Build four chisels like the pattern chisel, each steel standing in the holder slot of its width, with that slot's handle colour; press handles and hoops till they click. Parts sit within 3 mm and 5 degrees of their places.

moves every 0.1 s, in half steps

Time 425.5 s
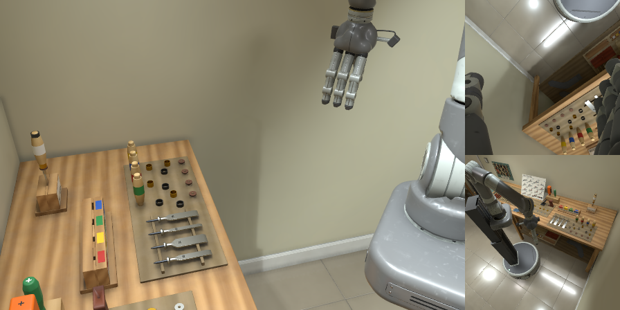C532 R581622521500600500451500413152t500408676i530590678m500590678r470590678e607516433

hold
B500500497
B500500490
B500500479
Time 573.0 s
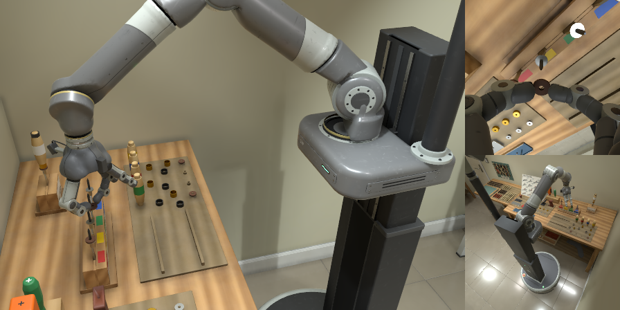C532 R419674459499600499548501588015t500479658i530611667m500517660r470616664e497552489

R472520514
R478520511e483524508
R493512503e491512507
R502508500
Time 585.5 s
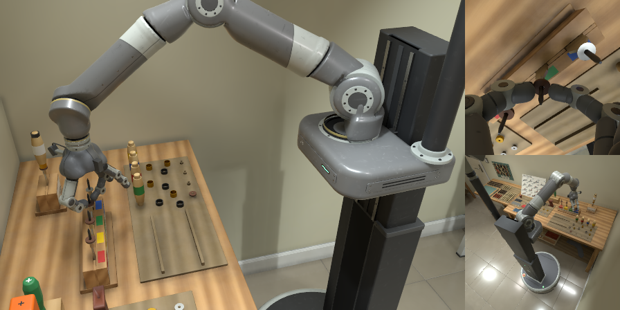C532 R410687478499600499548501588015t500479658i530610668m500517660r470610668e490563498

Rt500497500m500503500
Rt500496500i500505497m500506500r500505497
Rt500498500i500509493m500504500r500509493
Ri500510492r500510492
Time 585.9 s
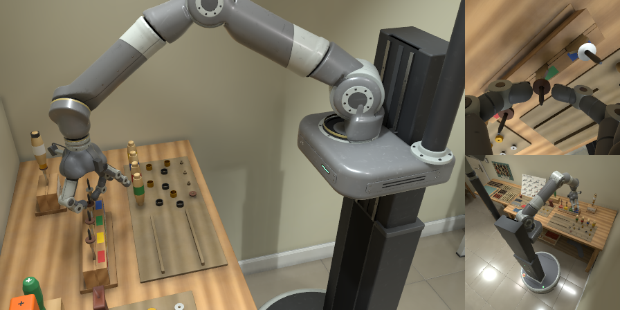C532 R410687478499600499547501588023t500475658i530615665m500522660r470615665e490563498

R500496500t500497500i500508493m500503500r500508493
R502478500t500495500i500506496m500505500r500506495
R505458505i500504497r500504497
R522444517500498500500e529456520
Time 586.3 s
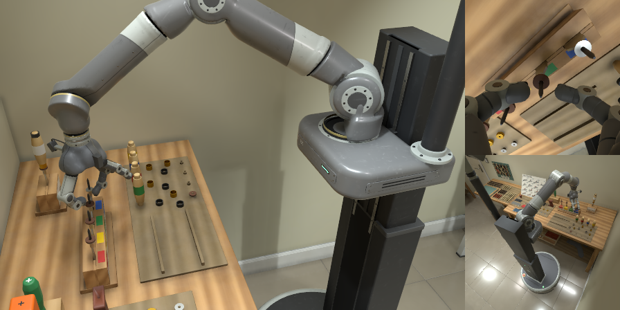C532 R410683478499600500547501588030t500472658i530624657m500526661r470624658e492560498

R542444532500494500500
R562462549500492500500
R572488559500490500500
R576510561500488498500
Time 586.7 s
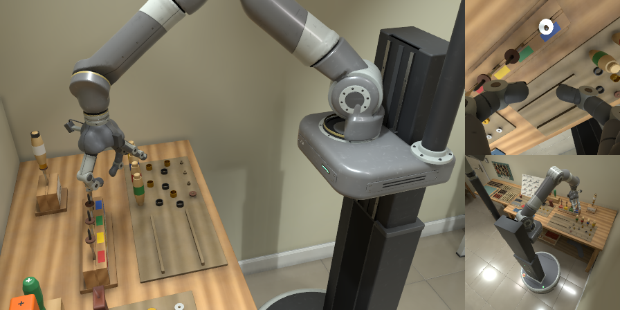C532 R423675488498600500542501591033t500471658i530625657m500527661r470625657e502548505

R574522561500486498500
R574528559500486498500e533480541
R574532559500486498500
R572538559500488498500
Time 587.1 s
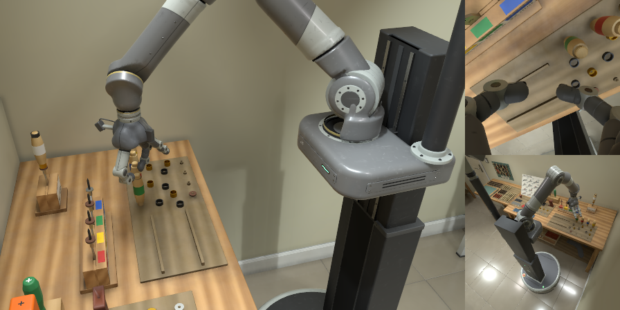C532 R439681502499600500532501595033t500471658i530625657m500527661r470624657e510542513

R569542556500488500500
R569544554502486500500
R569546556502486498500
R567548554500488498500e511508538
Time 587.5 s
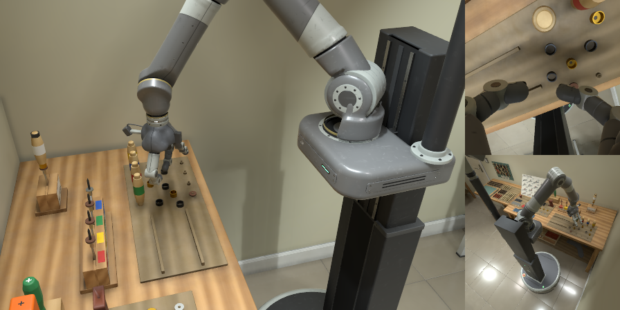C532 R455690514499600500522500598033t500471658i530625657m500527661r470624657e514542520

R567552554500490500500e509512540
R565552552502492500500e503514533
R558548547502494500500e500516526
R545542537
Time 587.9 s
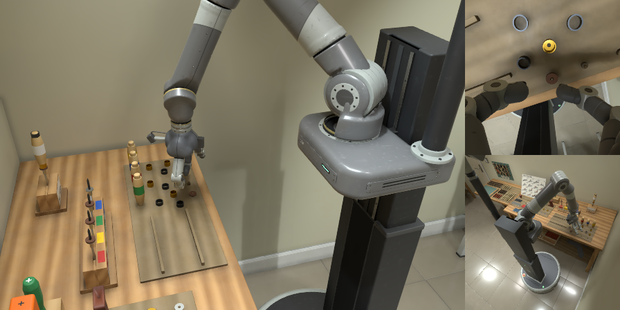C532 R469702525499600500515500599033t500471658i530625657m500527661r470624657e515545528

R533532527
R516516512
R506504503
hold
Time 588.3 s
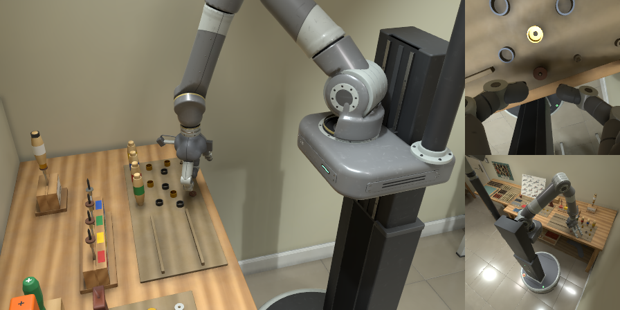C532 R473706529499600500515500599033t500471658i530625657m500527661r470624657e514547530

R500500500
R500502500t500504500m500495500
R500514498500496498500t500507498i500498502m500492497r500499501
R500526498500490500500t500504500i500501500m500497500r500500499
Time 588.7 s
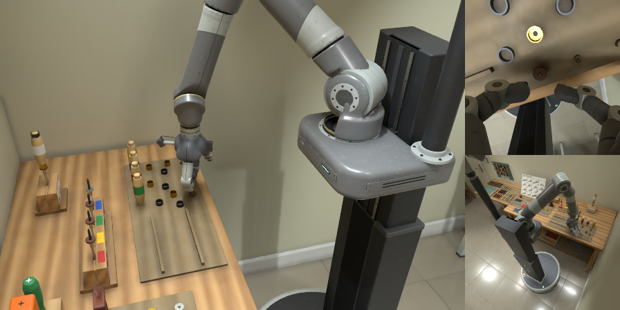C532 R473707529500600501514499599026t500474658i530624657m500523660r470624657e513548530

R500534498500492500500t500506498i500498502m500492496r500499501
R500536498500496500500t500511495i500495504m500483491r500496503
R500530500t500500499i500499500m500497499r500502498
R500524500t500496502i500504496m500508504r500503497
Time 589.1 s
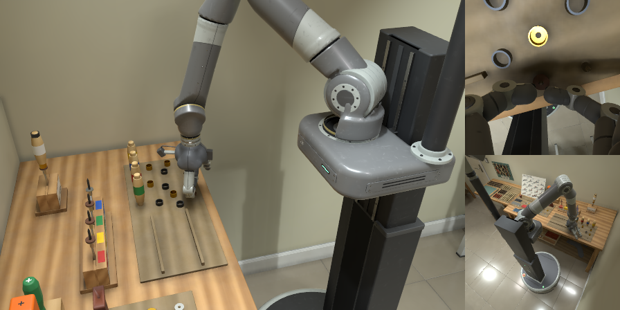C532 R473715529500600500510500600006t500481655i530618663m500511654r470621660e508553530

R500516500i500503497
R500510500r500502498
Ri500503497
Ri500504497
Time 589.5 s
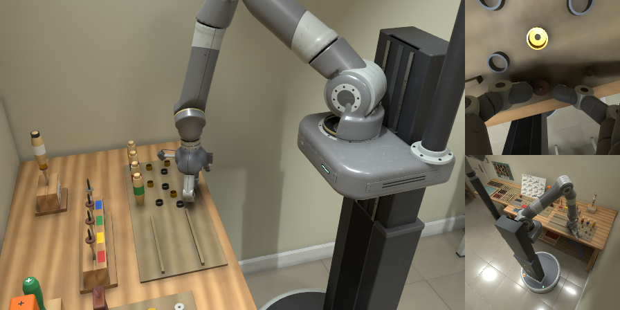C532 R473717529500600500510500600023t500476658i530617664m500522660r470624657e507555529

hold
Ri500505496
Rt500505500i500506495m500496500
hold
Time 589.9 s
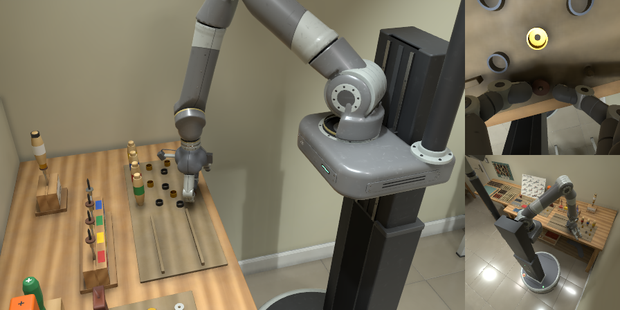C532 R473717529500600501510499600023t500475658i530621661m500522660r470625657e507555529

Rt500505500m500495500
Rt500499500m500495500
hold
Rt500499500m500499500
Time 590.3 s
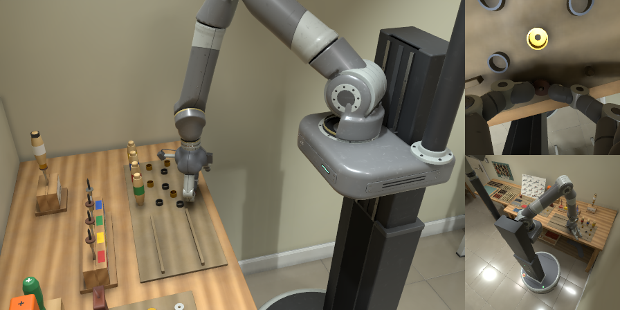C532 R473717529500600501510499600015t500478658i530623659m500517660r470625657e507555529

Rt500502499i500499500m500499499r500497503
Rt500503499i500497502m500498499r500494505
Ri500496503r500493506
R500494500i500499501m500497499r500492506
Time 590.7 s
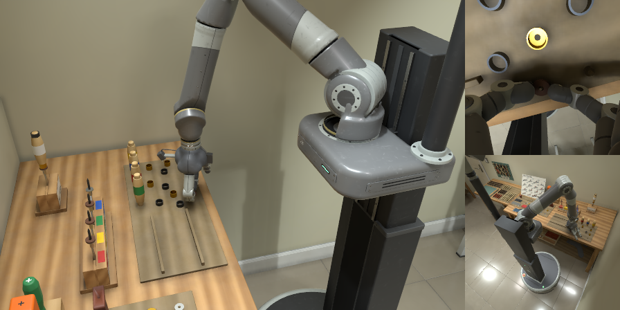C532 R473717529500600501510499600015t500478658i530616665m500517660r470620661e507555529

R500488500r500492506
R502480500i500502498
R500474498r500496503
R491466493
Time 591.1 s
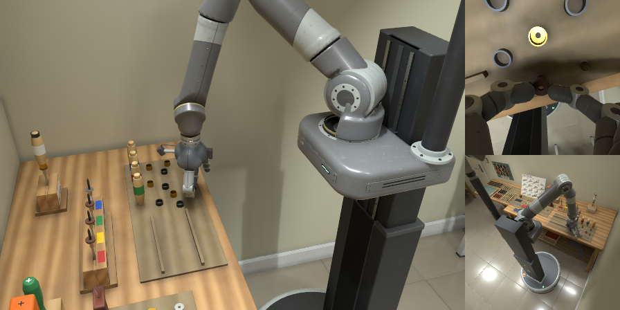C532 R473712528499600501510499600015t500478658i530616664m500517660r470612667e509552529

R477460489i500497502
R462448481500502500500i500495503e521476497
R449436473
R440432467500504500500
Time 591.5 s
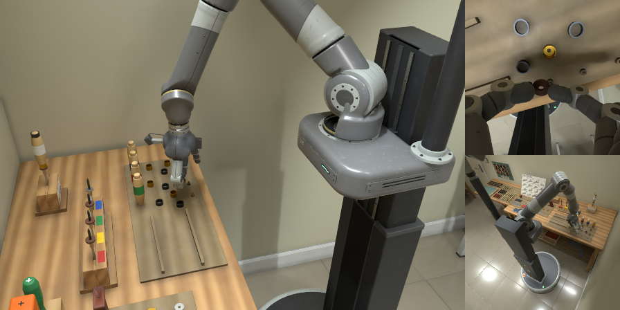C532 R464700524499600501511499599015t500478658i530611667m500517660r470611668e514546527

R433434462498506500500
R429438462498506500500
R429442462500506498500
R427444459500506500500e489500480
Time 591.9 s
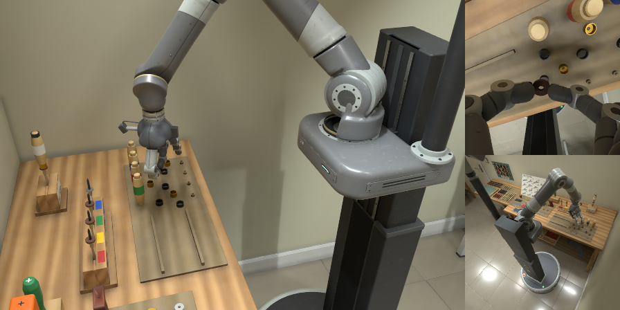C532 R448686515500600501516499599015t500478658i530611667m500517660r470611668e513542521

R423446459498506500500
R423452461498506500500
R421456458500506500500
R418464454500506500500
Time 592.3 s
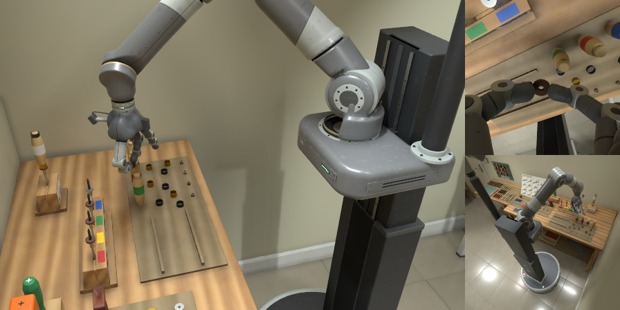C532 R431675506500600500521500598015t500478658i530611667m500517660r470611668e509544516

R416470454
R417482456500504502500e457540478
R421496458500504502500
R438510467
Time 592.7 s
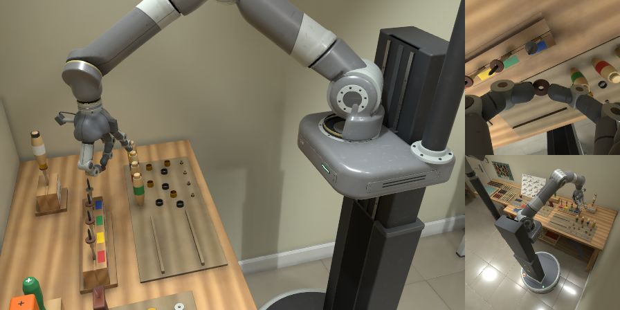C532 R413673496500600500524500597015t500478658i530611667m500517660r470611668e499553510

R457518476
R477512489
hold
hold
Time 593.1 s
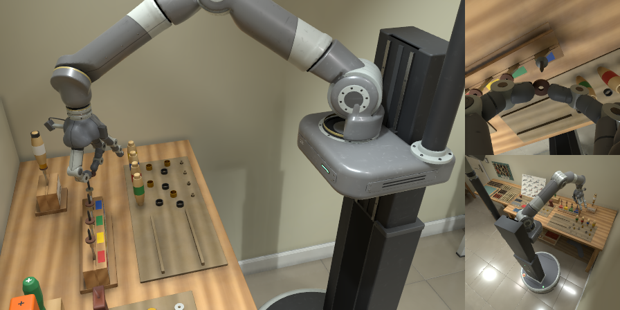C532 R409675494500600500524500597015t500478658i530611667m500517660r470611668e495559508

hold
R485508504
R473516506
R479518505
